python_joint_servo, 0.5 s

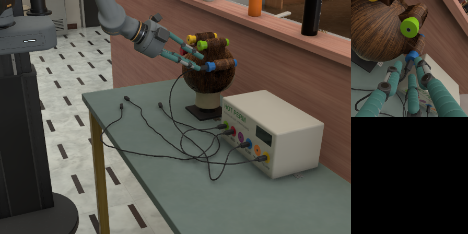R joints -4 -56 50 110 -22 -48 116, 415 574 228, 7 85 -51, 3 51 86, 30. Torso joints 808. Base. Camera 1634 -5 659, -84 35 -42, 39 92 0
arm.servo_j([-0.074, -0.972, 0.867, 1.911, -0.385, -0.831, 2.019])
arm.gripper.move(0.030)
torso.move(0.808)
base.move(0.000, 0.000, 0.000)

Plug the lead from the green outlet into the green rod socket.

arm.servo_j([-0.002, -0.945, 0.878, 1.982, -0.746, -0.991, 2.108])
